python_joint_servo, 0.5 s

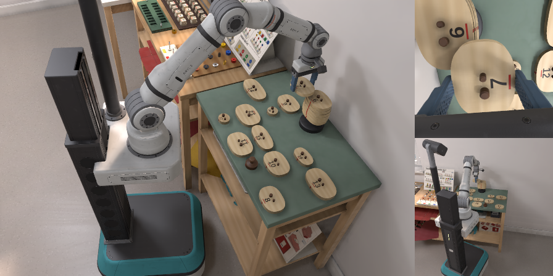R joints -17 40 80 0 60 89, 657 186 184, 0 0 -100, -95 -31 0, 76. Torso joints 486. Base. Camera 183 -897 1156, 6 65 -76, 100 -8 1
arm.servo_j([-0.302, 0.697, 1.396, 0.000, 1.048, 1.562])
arm.gripper.move(0.076)
torso.move(0.486)
base.move(0.000, 0.000, 0.000)

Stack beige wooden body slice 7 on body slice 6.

arm.servo_j([-0.214, 0.837, 1.143, 0.002, 1.164, 1.486])
arm.gripper.move(0.065)
